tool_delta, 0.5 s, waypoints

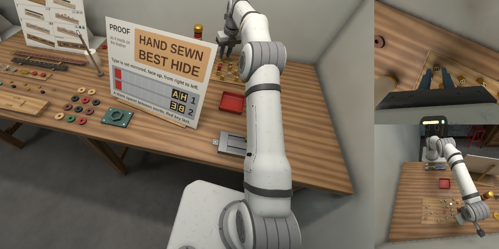R 193 491 765, -3 99 10, 98 0 22, 26. Base. Camera 541, 0 83 56, 100 0 0

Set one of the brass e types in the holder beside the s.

R499499522
